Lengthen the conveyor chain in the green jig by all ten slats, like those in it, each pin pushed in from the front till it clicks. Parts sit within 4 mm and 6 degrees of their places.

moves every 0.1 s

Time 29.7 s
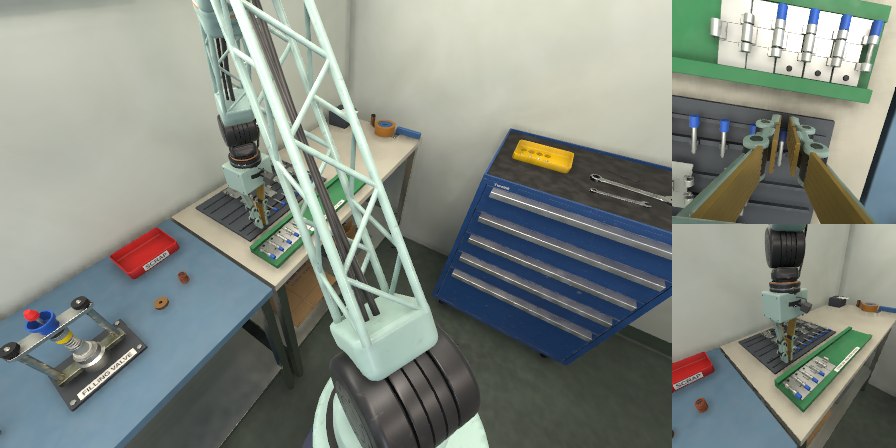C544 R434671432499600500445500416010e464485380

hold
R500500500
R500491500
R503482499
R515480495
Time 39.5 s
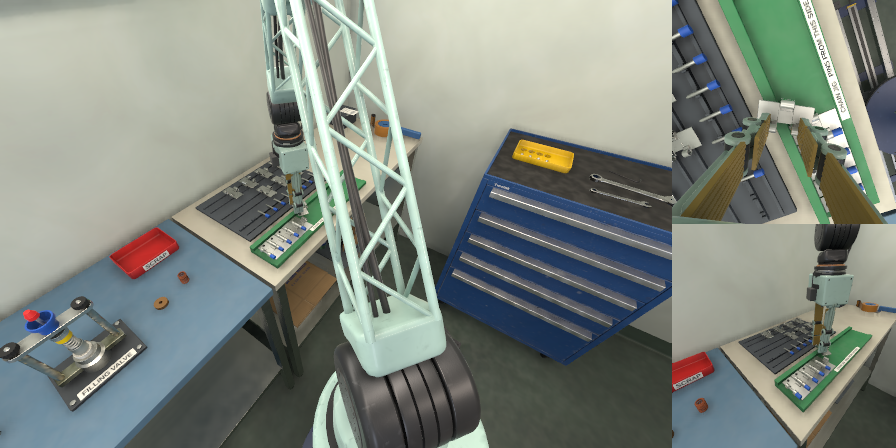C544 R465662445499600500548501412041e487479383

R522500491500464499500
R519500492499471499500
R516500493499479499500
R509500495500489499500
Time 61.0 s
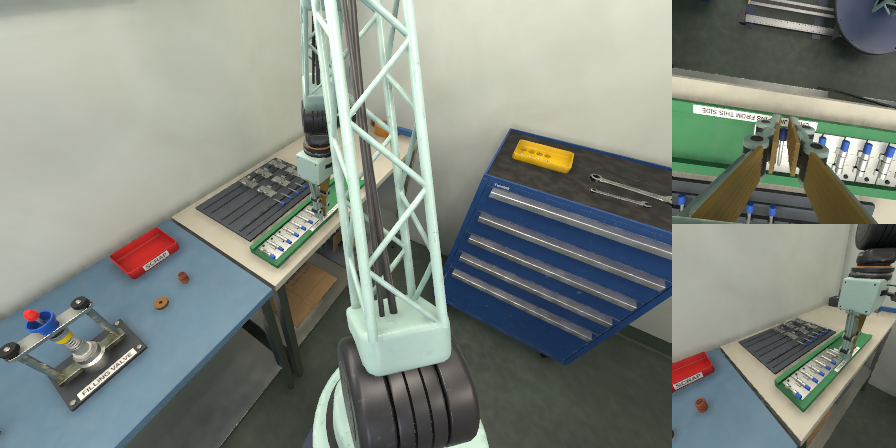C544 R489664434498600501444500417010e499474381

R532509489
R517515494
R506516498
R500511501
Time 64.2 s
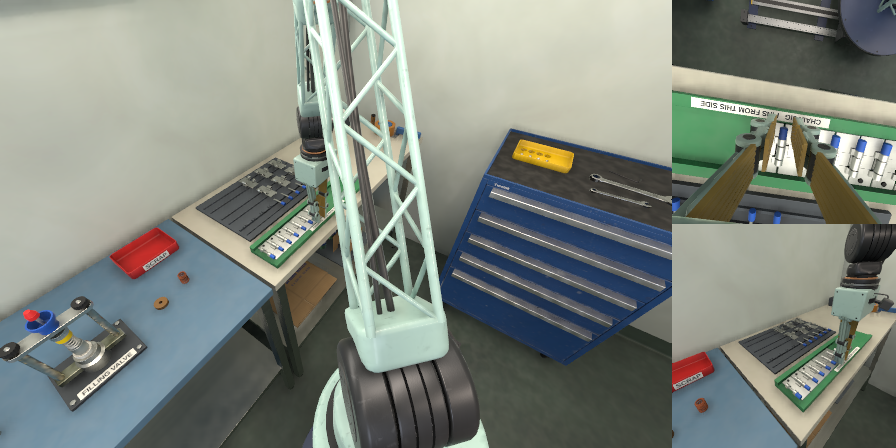C544 R485670440500600500445500416024e496480387

R500498500
R499489500
R496480502500497500531
R486481509500485500500
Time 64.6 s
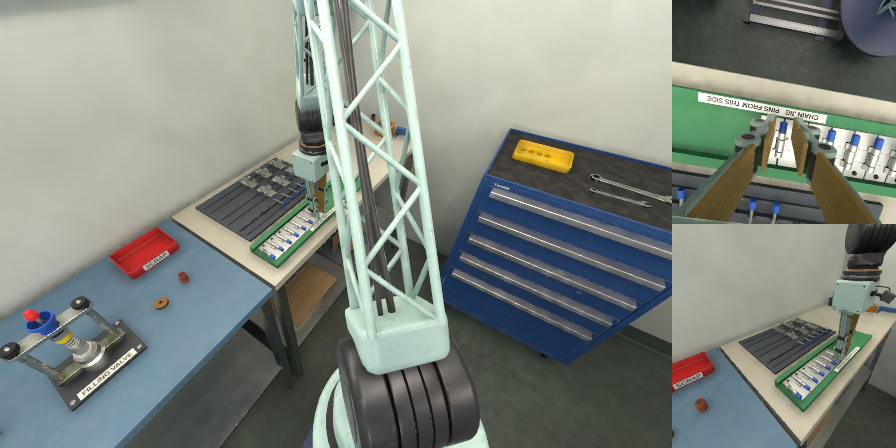C544 R483664440500600501449500414030e497477384

R473489518500473500500
R459497527500465500500
R450500533500462500500
R445502536500462500500
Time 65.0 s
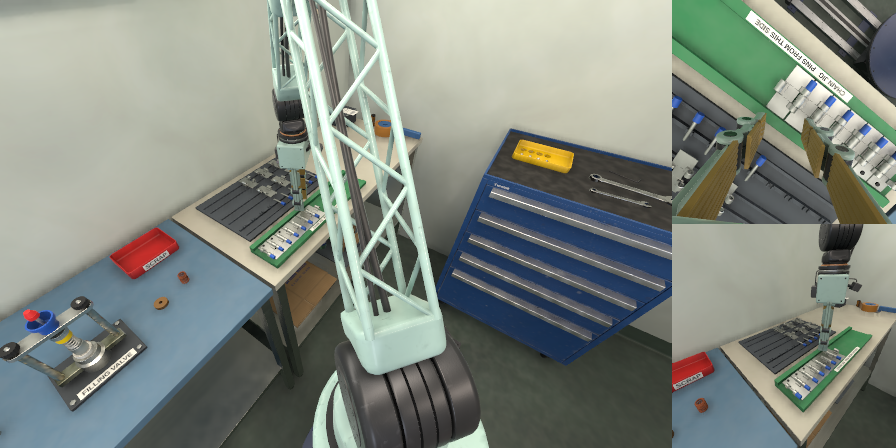C544 R465662452501600499499499400055e488481386

R444503536500462500500
R444502537501461501500
R445503536501461502500
R449502534502462502500
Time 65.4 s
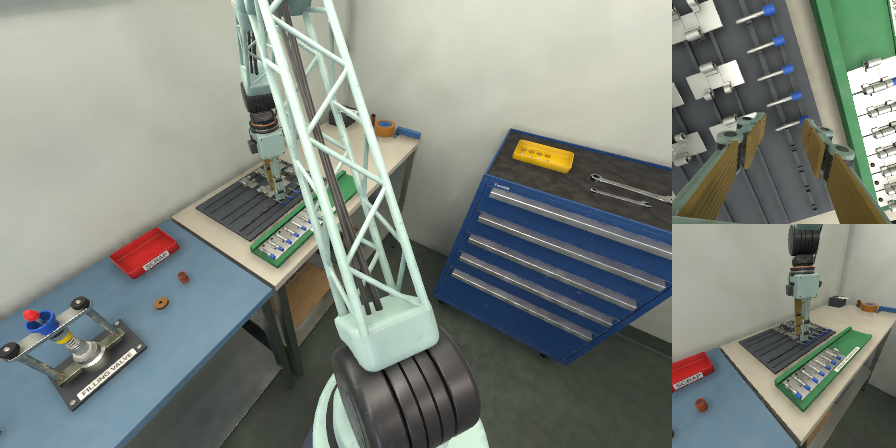C544 R441663467502600498554497416055e474492393

R454502531502463502500
R466502523502470502500
R478502515502480503500
R490501507502490503500
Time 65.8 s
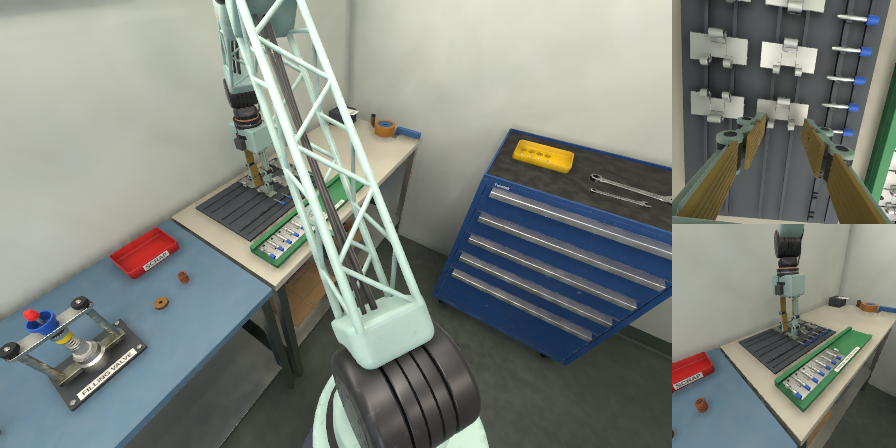C544 R428663476501600499582498443055e465501397

hold
hold
hold
R500508499
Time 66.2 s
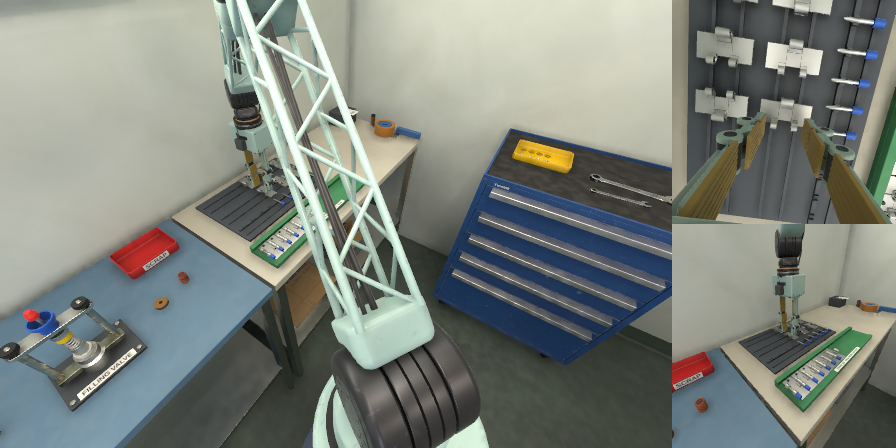C544 R428664476500600500583500444055e466500397

R500516499500500500494
R499515500
R500506500500501500460
R500501500500501500460
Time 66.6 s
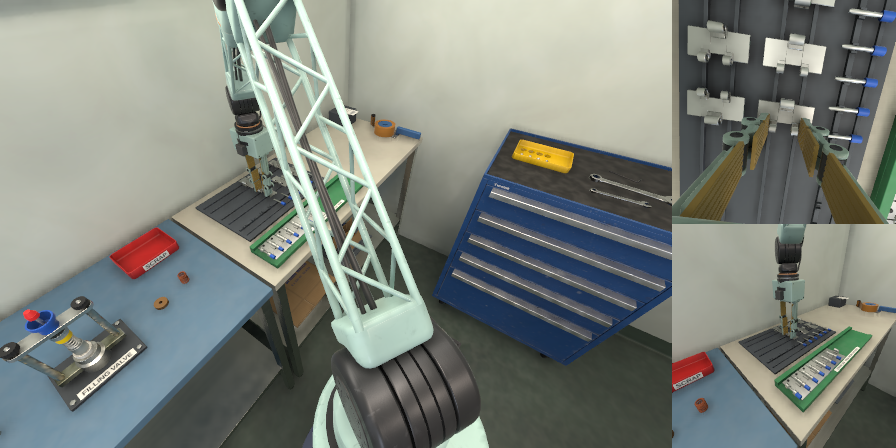C544 R428668476500600500582500443041e465503398

R500501500500500500460
R500501500500500500490
R500499500500500500490
R500491500500500500490
R503482499
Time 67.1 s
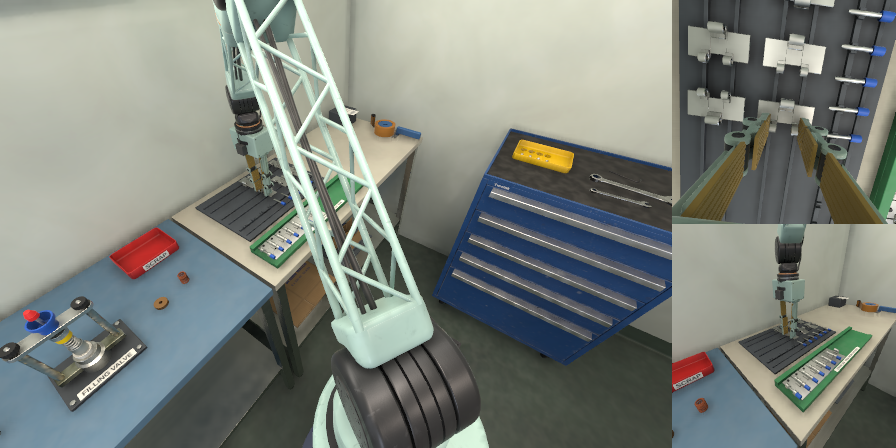C544 R428667476500600500582500443041e465502398

R514479495
R527484491
R542492486
R552498483
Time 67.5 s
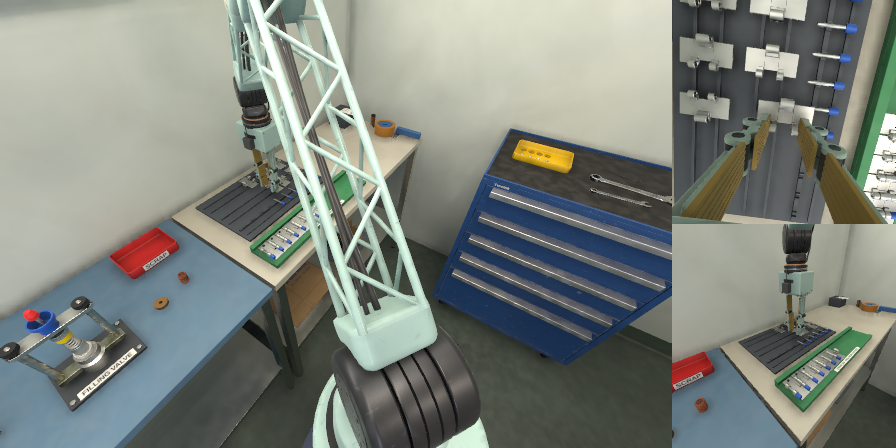C544 R439661472499600501582501443041e472494394

R557502481
R558502480
R557501480
R556501480
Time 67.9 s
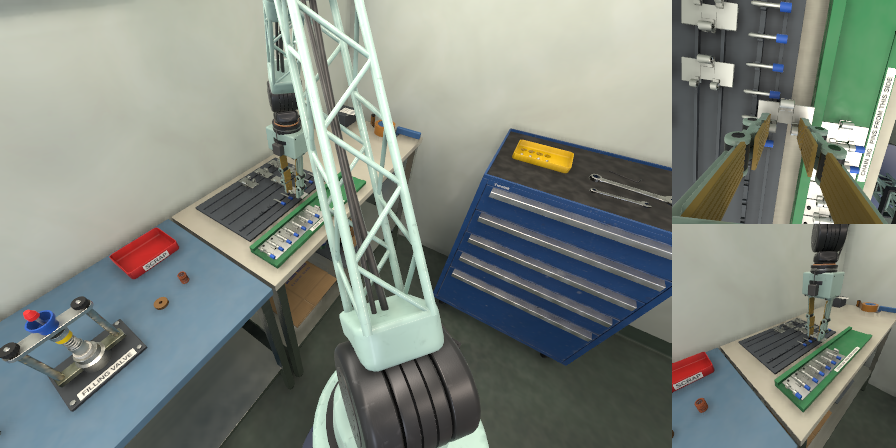C544 R463661464498600501582502443041e487486391

R553501482
R546501484
R534501489
R521501493
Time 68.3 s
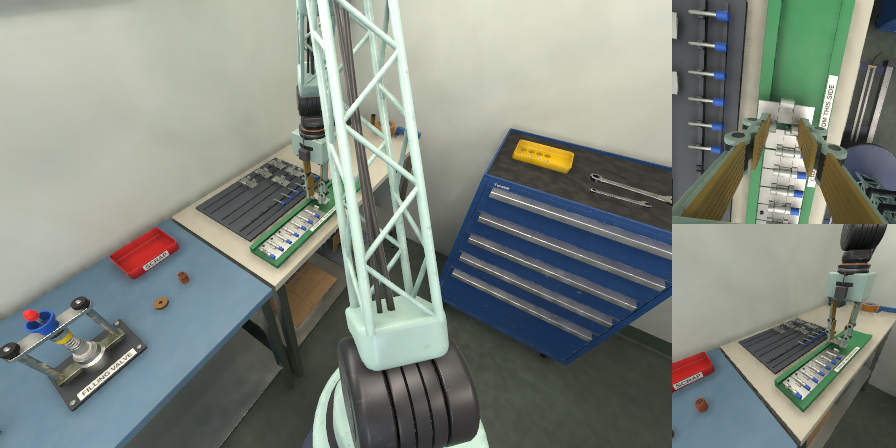C544 R483662457498600501582502443041e498481389

R509500497
hold
R499500501
hold
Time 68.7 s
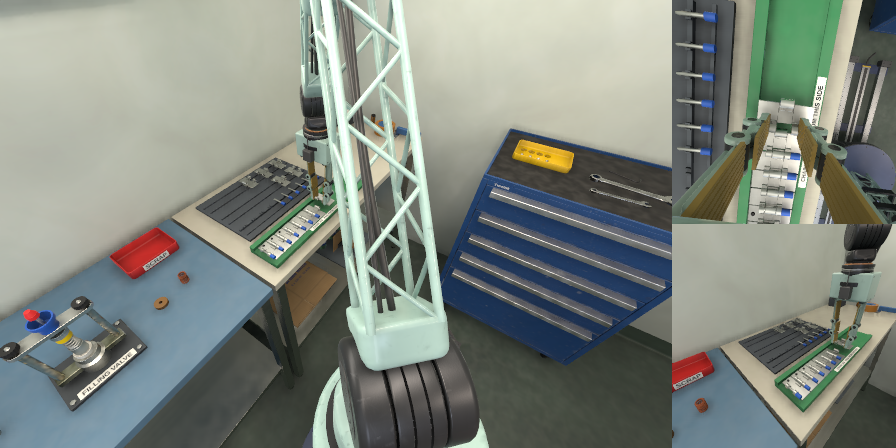C544 R485662457500600500582500443041e499481390

hold
hold
R500507499
R500513499
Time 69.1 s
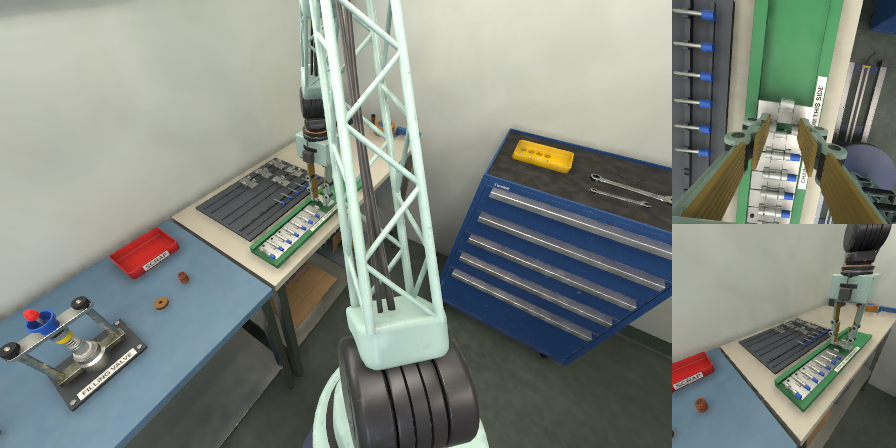C544 R485664456500600500582500443041e499482390

R498514500
R496508500
R495506497501500500500
R494505494
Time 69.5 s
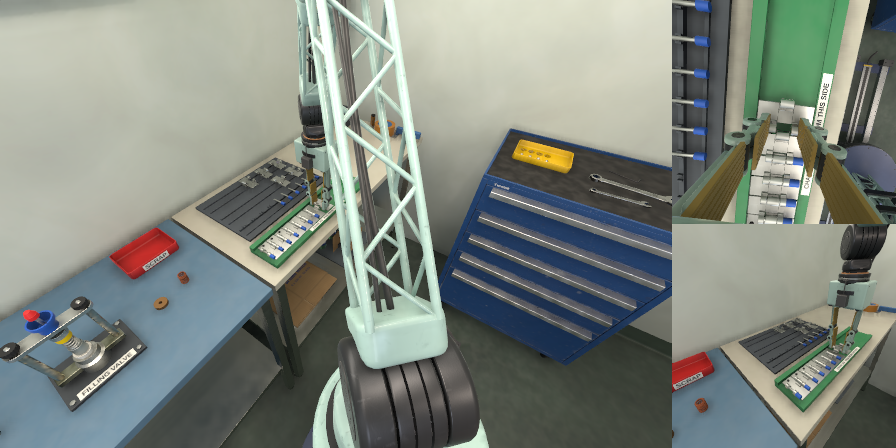C544 R484668455500600500582500443041e497485392

R494503493
R495501494
R497501497
hold
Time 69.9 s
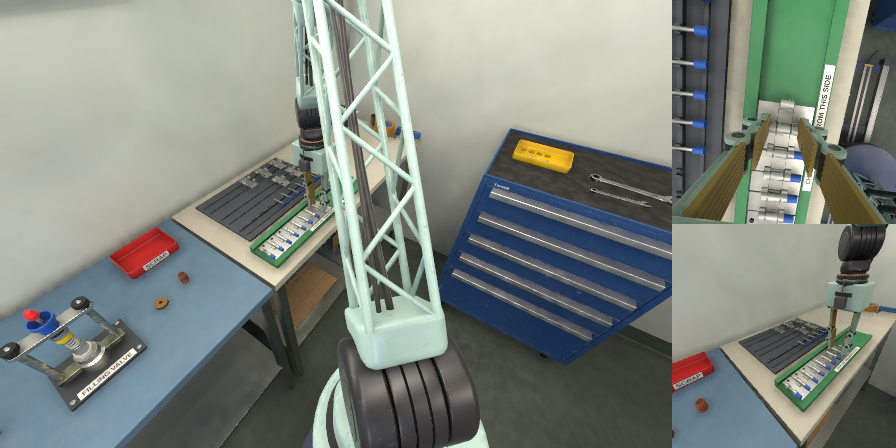C544 R482669453500600500582500443041e496484392

hold
R499501500500500501510
R499501500500500500505
hold
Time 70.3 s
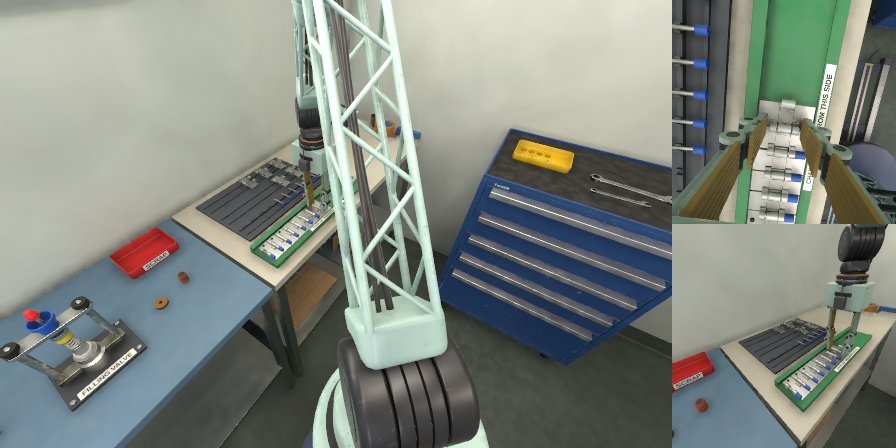C544 R482669453500600500582500443050e496484392

hold
R501500500500500501504
hold
hold
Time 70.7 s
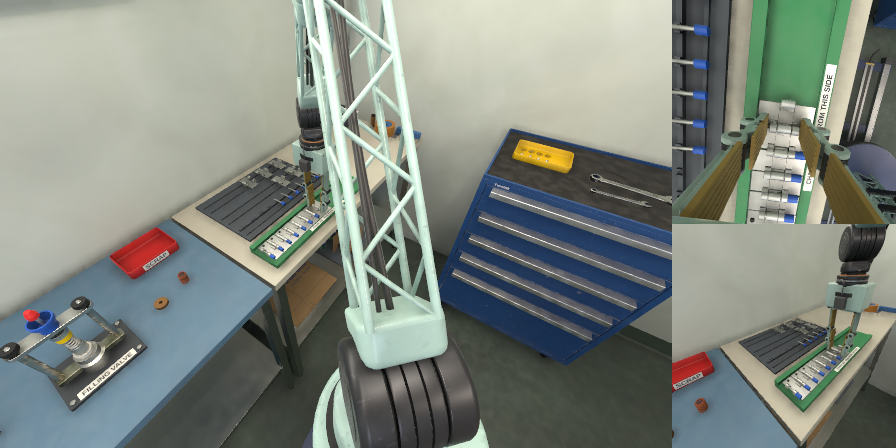C544 R482669453500600500582500443050e496484392

hold
R500498500
R500489500500501500500
R498481500500504500475
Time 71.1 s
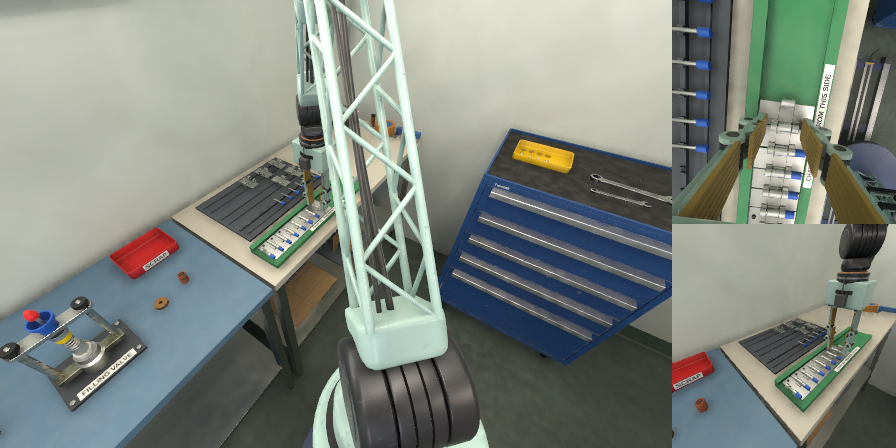C544 R482666453500600500581500442051e496483391

R489483502500516500500
R480491504500529500500
R476498503500536499500
R475501503500536500500
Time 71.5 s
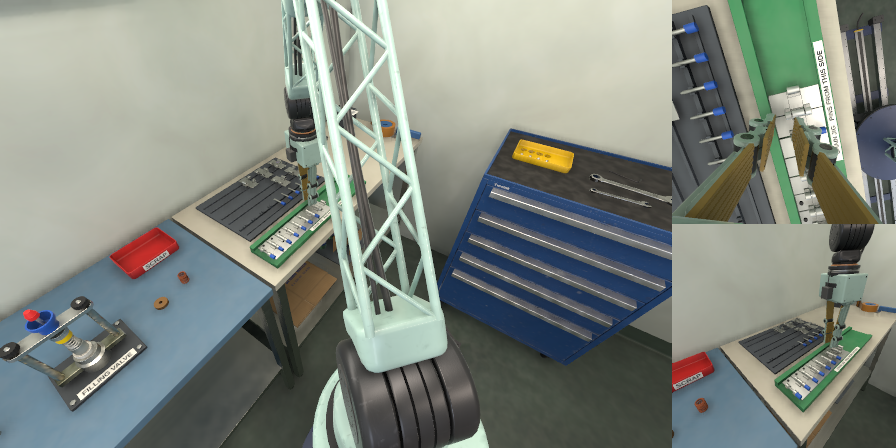C544 R474662454501600500550500413026e492481388

R475504504500536501500
R475505504500537501500
R474504504500538501500
R474503504501538501500
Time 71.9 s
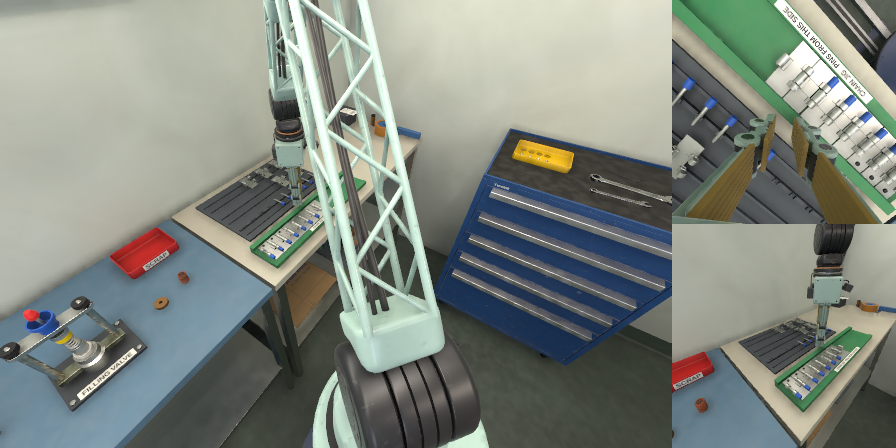C544 R463664456500600500496500400026e486484389

R475504504500537500500
R475504503500535501500
R477504504501530501500
R484502502501521501500
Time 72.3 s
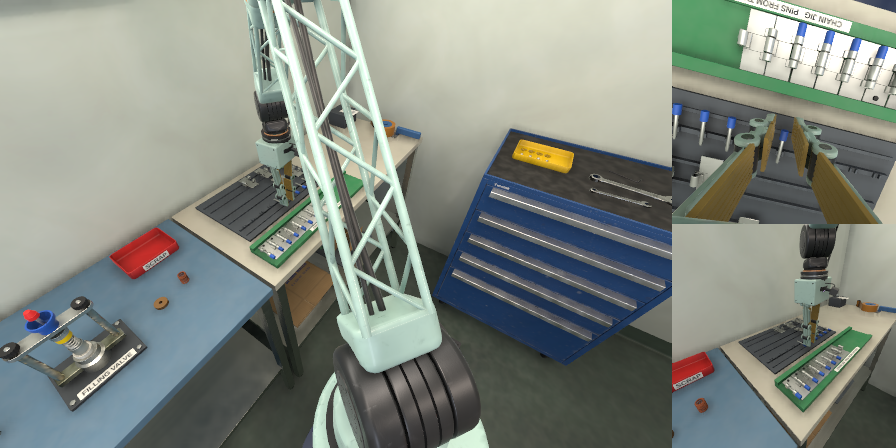C544 R453665458501600500450500414026e479487390

R492501501
R499501500500502501500
hold
hold
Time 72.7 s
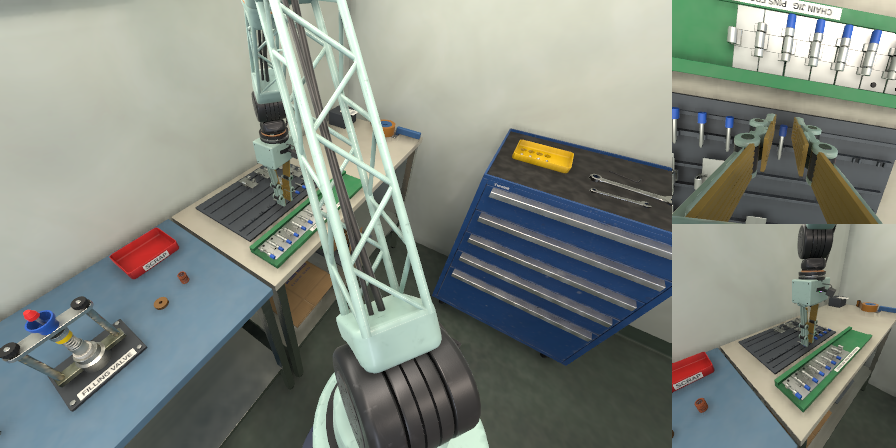C544 R452666458500600500446500416026e478488390

R500508500
R499515500
R499515501
R500508501500500500474
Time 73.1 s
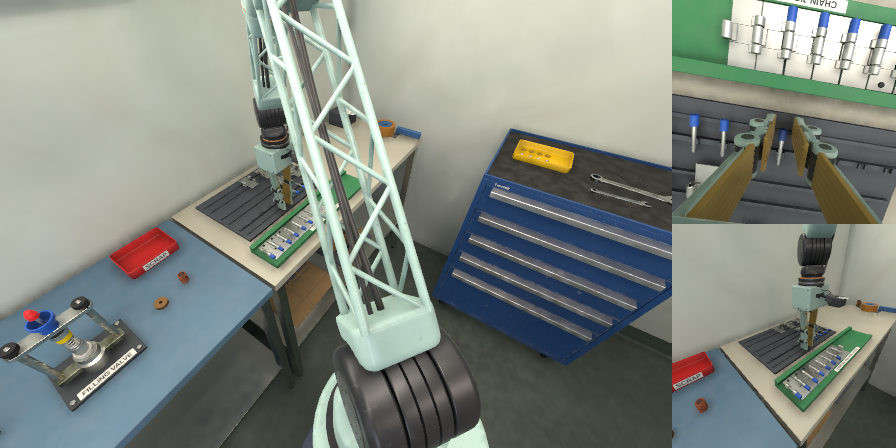C544 R452671458500600500446500416026e477491393

hold
hold
hold
hold
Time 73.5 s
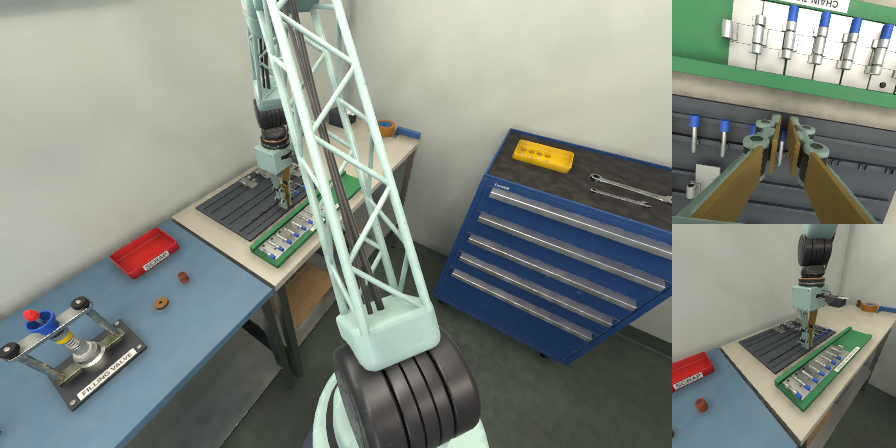C544 R452671458500600500446500416010e477491393

hold
R500500499
R500491499
R503482498
R515480494
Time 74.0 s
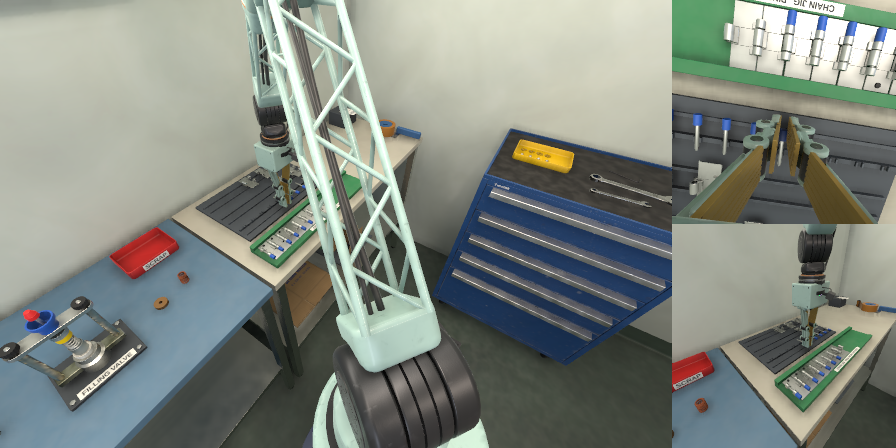C544 R452667457500600500446500416010e478488391

R528486490500501500500
R541493485
R550497482
R555500480
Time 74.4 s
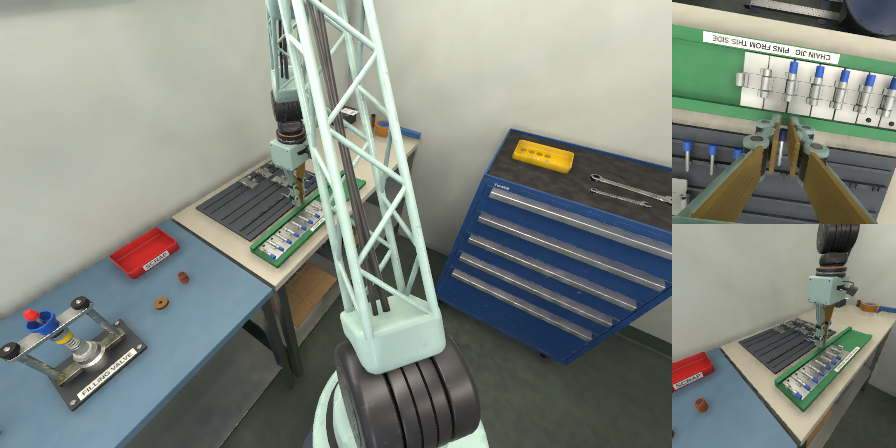C544 R469663452499600501445500416010e489481387

R556500479499501499500
R555500479
R551500481
R542504484
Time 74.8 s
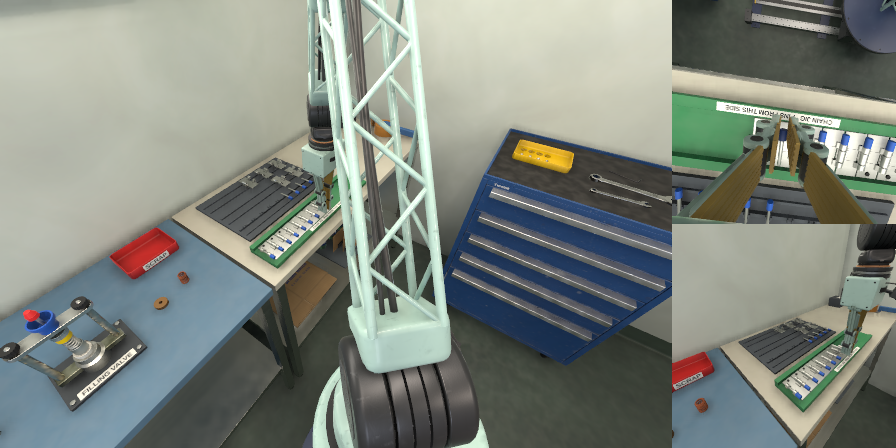C544 R492663443498600502444500417010e503476384

R531510488
R517515494
R506516498499501498500
R500510500
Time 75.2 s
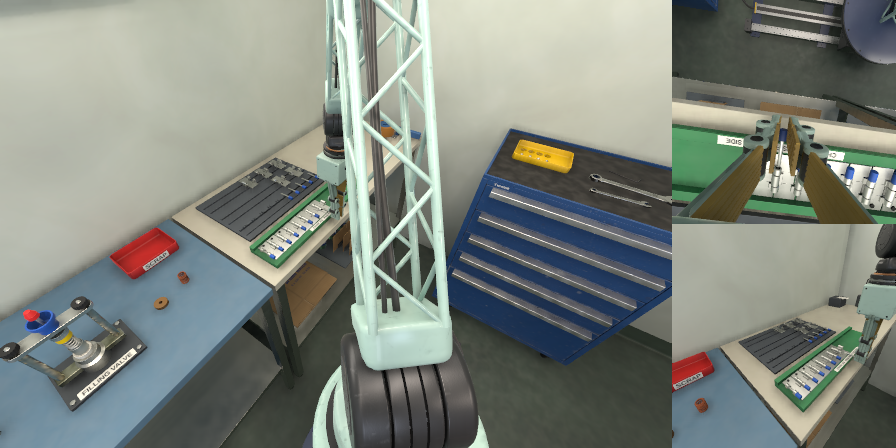C544 R501669440499600500444500417010e508478388

R499503500500500499500
hold
hold
R497500502
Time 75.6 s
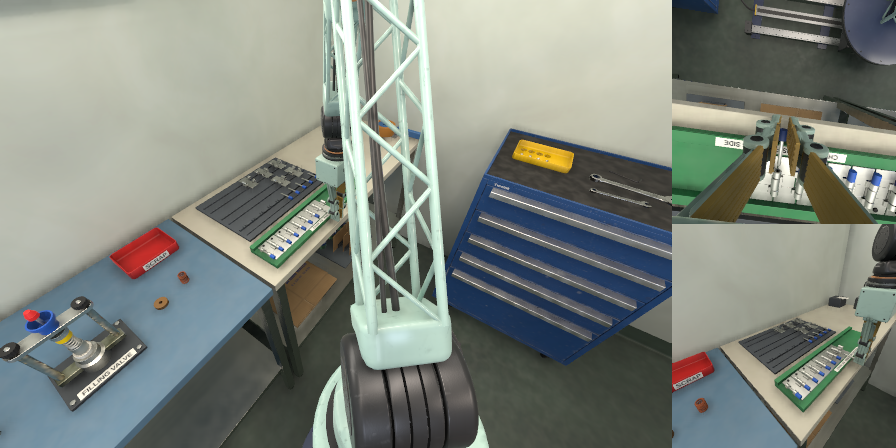C544 R501670440500600500444500417010e507479388

R494500504
R492500506
R491500506
R491500505
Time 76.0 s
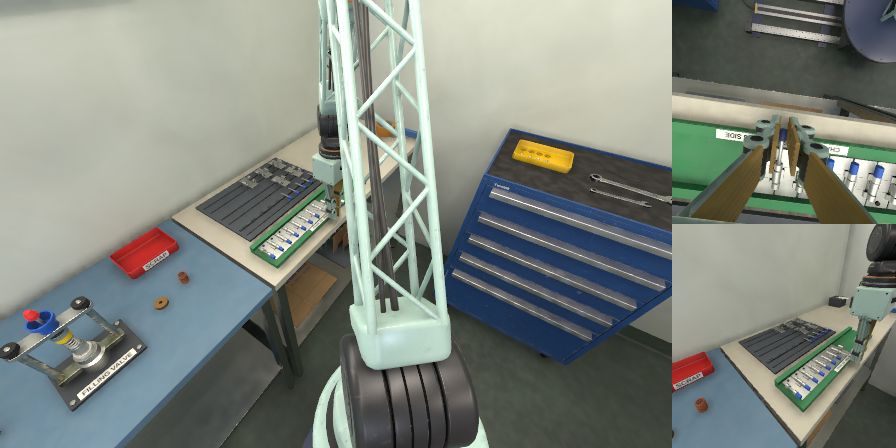C544 R498669442500600500444500417010e505480389

R492500505
R495500504
hold
hold
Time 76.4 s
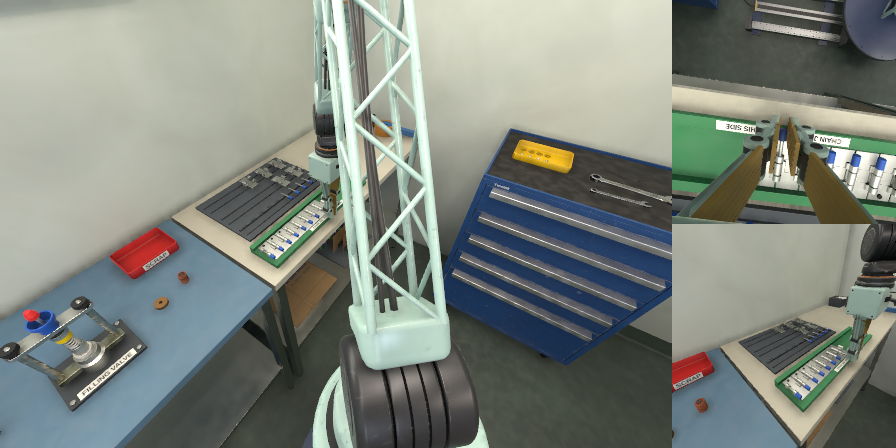C544 R495669443500600500444500417010e504480389

hold
R495500504
R489500508
R486500510500499500500
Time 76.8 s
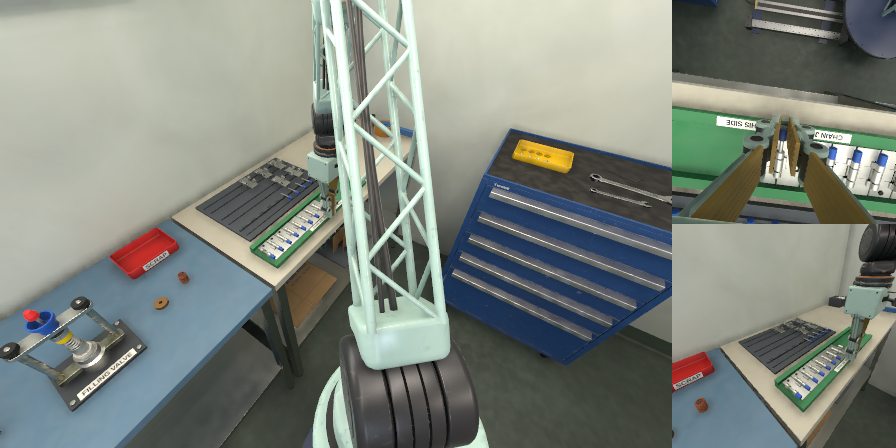C544 R493670445500600500444500417010e502481390

R487500510500498500500
R491500507
hold
R498500502
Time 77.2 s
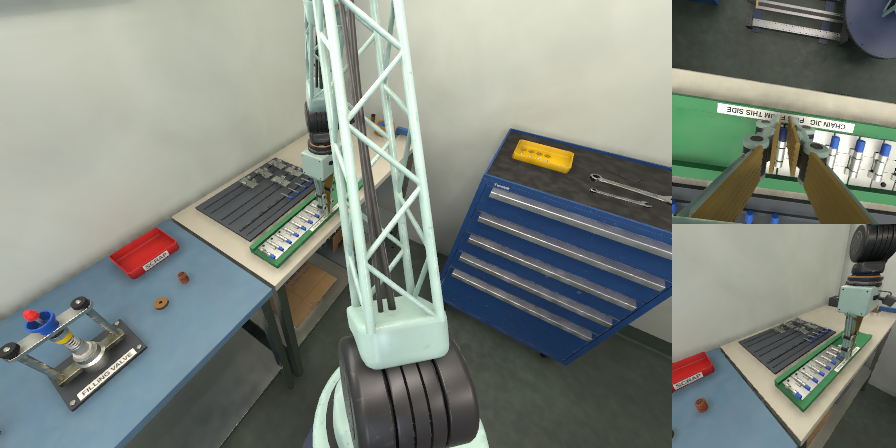C544 R490670447501600499445500417010e500482391

hold
hold
R499500502
R499500501501500501513
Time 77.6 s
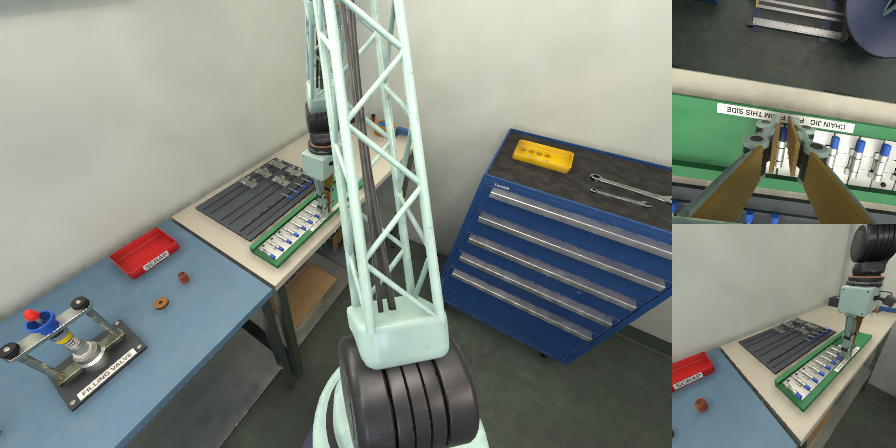C544 R490670447500600499445500417010e500482391

hold
hold
hold
R501498500
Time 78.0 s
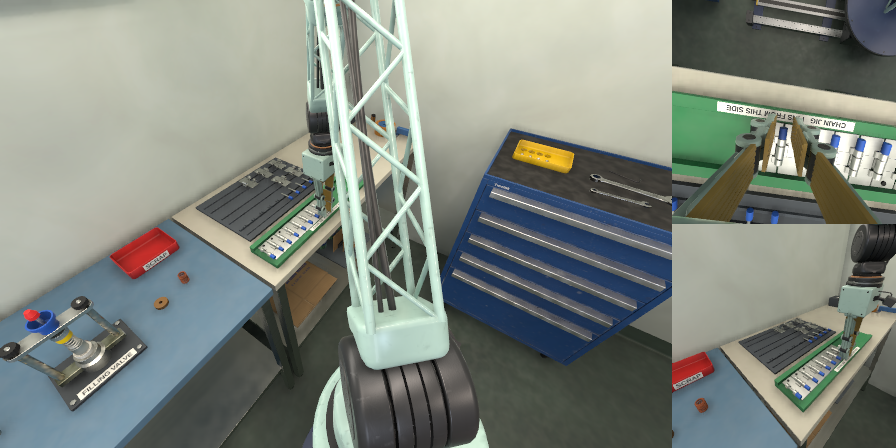C544 R490670447500600500445500417024e500482391

R500489501
R497480502500502500531
R486481508500510500500
R474489516500519500500
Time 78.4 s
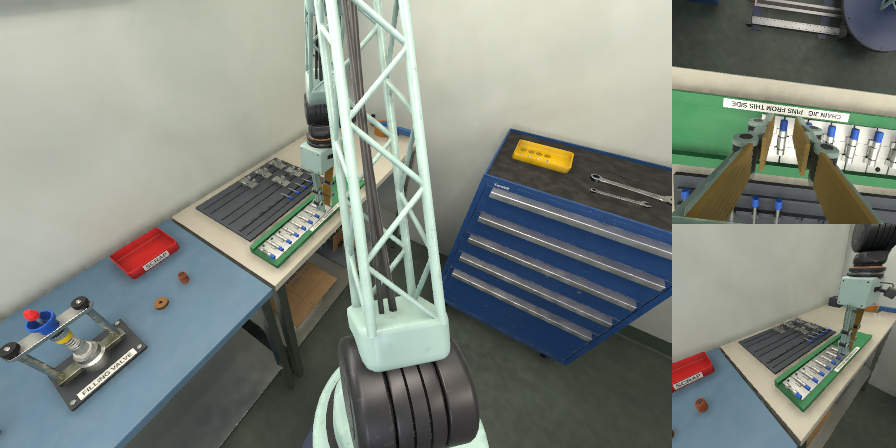C544 R487663449499600501440500420035e500479387

R460496525499525500500
R450499531500528500500
R445502534500529500500
R445502534501529500500
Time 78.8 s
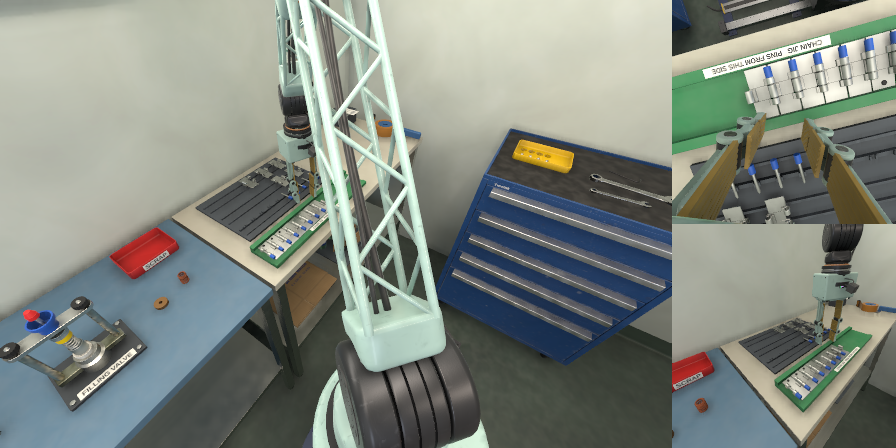C544 R468662461501600499413500451055e488485391

R445502535501529501500
R444502535502529502500
R444502535502529502500
R444502534502529501500
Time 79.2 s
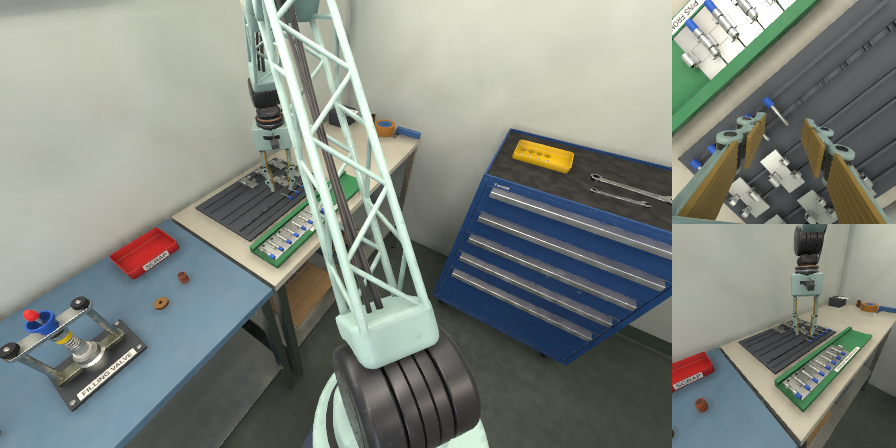C544 R444662476501600499400501493055e474496397

R445503534502529501500
R446503534502528502500
R449502532502529502500
R455503529502528502500
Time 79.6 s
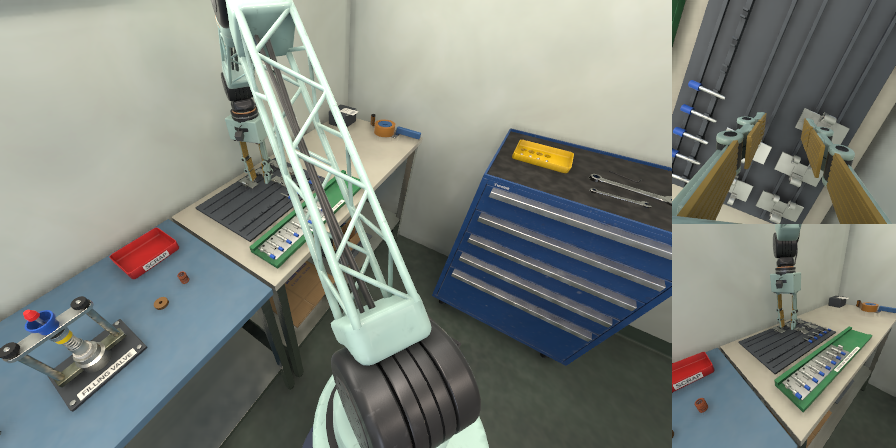C544 R421663490502600498407502536055e462511403

R466502522503521502500
R479501514503514502500
R490501507502507502500
hold
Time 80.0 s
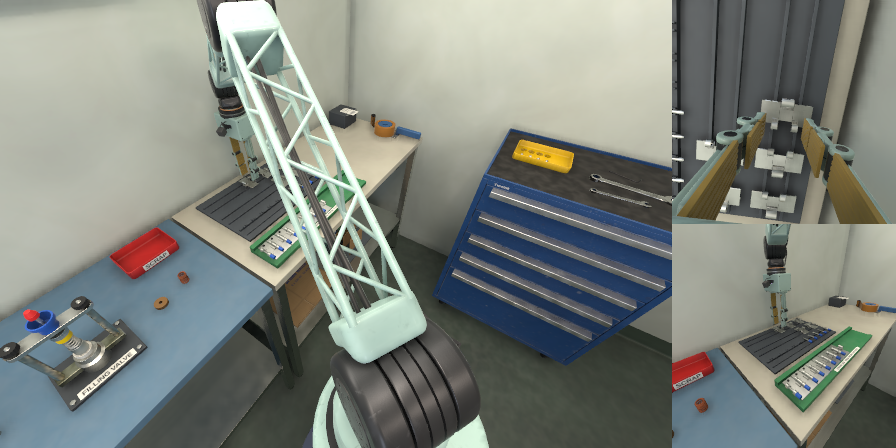C544 R411663496501600499418502557055e456519406

hold
hold
R501508500
R501515500500500501494
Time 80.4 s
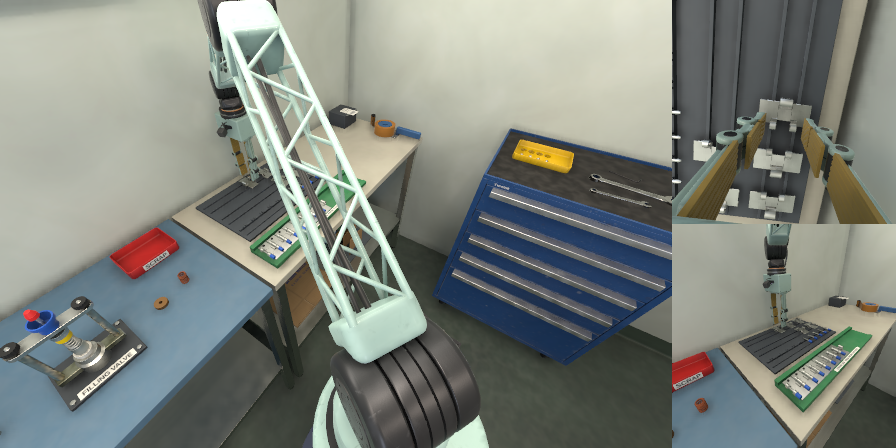C544 R411664496500600500418500557055e456519406

R501514500
R500507500500499500460
R500502500501499500460
R500501500501500500460
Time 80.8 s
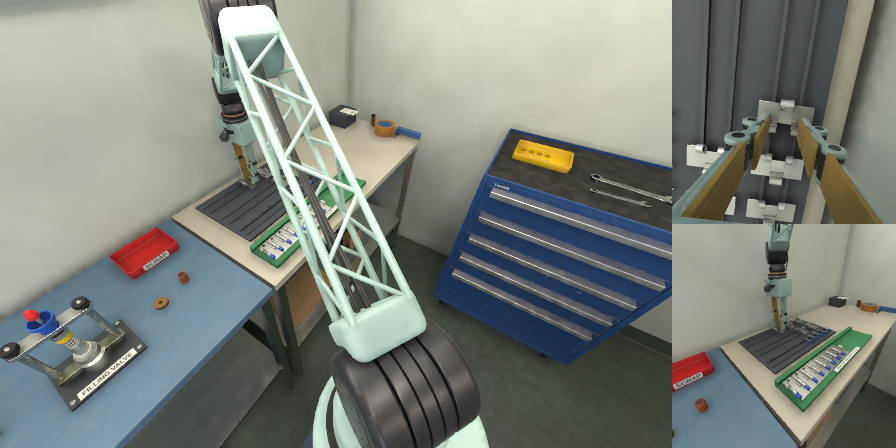C544 R411668496500600500417500556041e456521407

R500501500500501500490
R500499500500500500490
R500490500500499500490
R503481499500497500500
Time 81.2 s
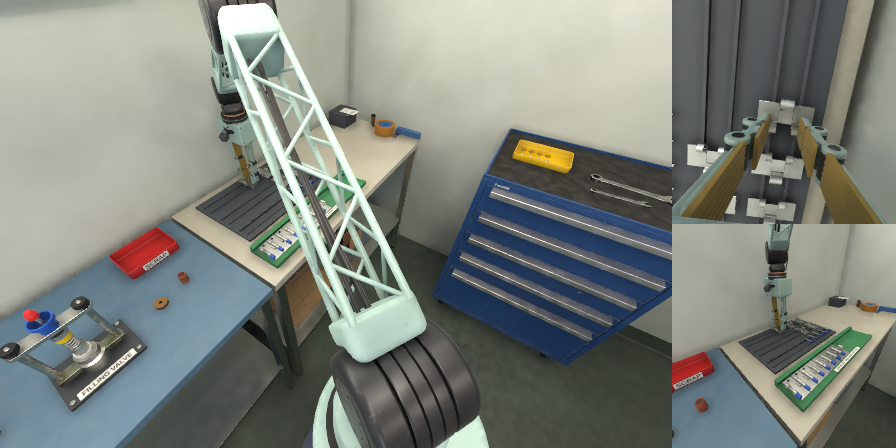C544 R411667496500600501417500556041e457520406

R514479494500485500500
R525485490500472500500
R532492487499465500500
R534498487498463499500
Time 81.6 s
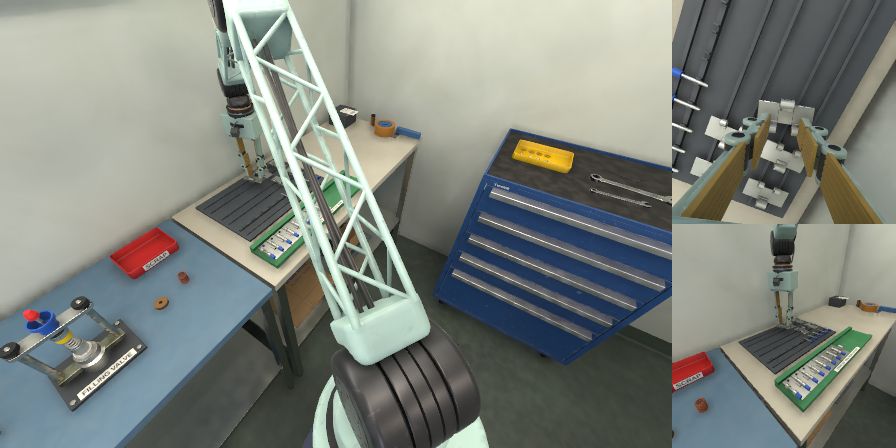C544 R420660493499600502403499523041e463510403

R534501486498462499500
R534500487499462499500
R533500487500463499500
R532500487500463499500
